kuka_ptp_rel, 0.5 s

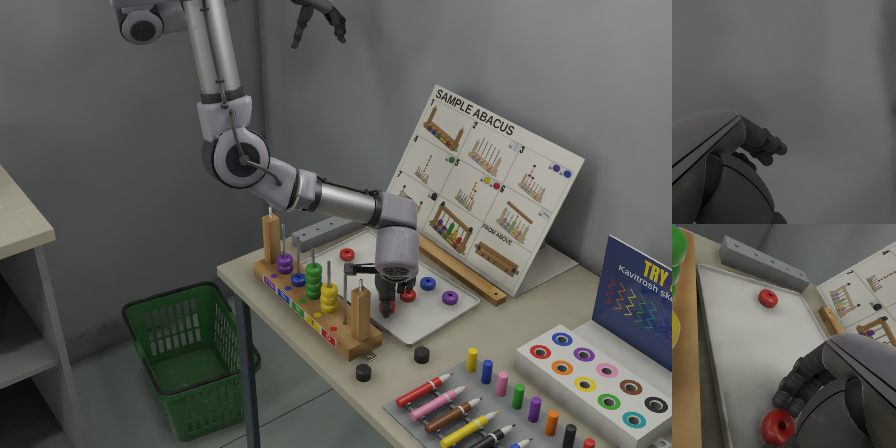R joints -5 20 69 63 -61 -92, 318 -330 22, 0 0 -100, 42 91 0, 31, tips 15 24 124, 23 70 125, 5 70 125, -11 40 66, -27 38 59. L joints -10 19 121 13 -73 10, 425 338 290, 0 0 -100, -100 0 0, 96, tips 15 12 123, 26 -105 124, 5 -106 125, -16 -106 122, -40 -102 103. Torso joints 708. Base. Camera -230 -1516 1073, 29 78 -55, 93 -36 0

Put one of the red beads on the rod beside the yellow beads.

R: PTP_REL {A1 -0.28, A2 0.12, A3 0.64, A4 -0.05, A5 -0.14, A6 0.41}
R: GRIP(12.9)
R: SET_thumb({thumb_x 1.1, thumb_y 7.2, thumb_z -0.7})
R: SET_index({index_x -0.5, index_y -2.4, index_z 0.0})
R: SET_middle({middle_x 0.0, middle_y -4.0, middle_z -0.5})
R: SET_ring({ring_x 0.0, ring_y 0.0, ring_z -2.1})
R: SET_little({little_x 0.3, little_y 0.1, little_z -1.1})
